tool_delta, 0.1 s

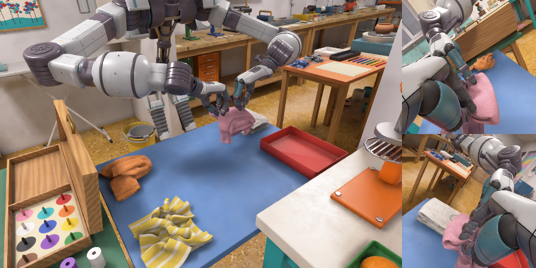R 48 420 862, 23 95 18, 79 -30 54, 0, tips 23 53 151, 35 69 154, 6 67 153. L 140 418 916, -25 95 -16, 78 30 55, 0, tips 13 -55 150, 28 -63 153, 6 -70 156. Base. Camera 585, -2 51 86, 100 5 0

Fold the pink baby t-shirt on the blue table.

R516527506500499500500t502527487i493479490m500491496 L516527489500500501500t512473488i501519491m501515492 B500500500
